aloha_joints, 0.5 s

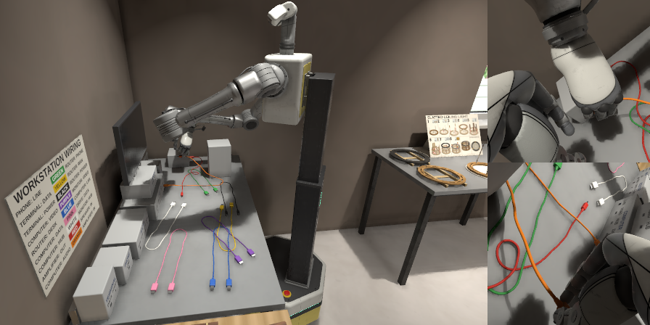R joints 32 12 -33 84 46 -77 -84, 647 -36 110, 44 -3 -90, -40 89 -23, 1, tips 16 38 134, 18 61 135, 7 49 69, -11 46 61. L joints 54 43 -74 106 44 -47 22, 631 58 208, 10 6 -99, -53 85 0, 12, tips 15 -31 134, 17 -71 136, 7 -47 80, -11 -43 71. Torso joints 879. Base. Camera -208 1281 776, 30 -85 -42, -94 -34 1
[0.936, 0.751, -1.284, 1.843, 0.767, -0.826, 0.377, 0.12, 0.015, -0.031, 0.134, 0.017, -0.071, 0.136, 0.007, -0.047, 0.080, -0.011, -0.043, 0.071, 0.566, 0.203, -0.572, 1.458, 0.810, -1.347, -1.459, 0.01, 0.016, 0.038, 0.134, 0.018, 0.061, 0.135, 0.007, 0.049, 0.069, -0.011, 0.046, 0.061, 0.879, 0.000, 0.000, 0.000]

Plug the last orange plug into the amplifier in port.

[0.936, 0.751, -1.284, 1.842, 0.767, -0.825, 0.376, 0.12, 0.015, -0.031, 0.134, 0.017, -0.071, 0.136, 0.007, -0.047, 0.080, -0.011, -0.043, 0.071, 0.530, 0.112, -0.458, 1.443, 0.706, -1.423, -1.534, 0.00, 0.018, 0.047, 0.131, 0.018, 0.052, 0.132, 0.007, 0.049, 0.068, -0.011, 0.047, 0.060, 0.879, 0.000, 0.000, 0.000]
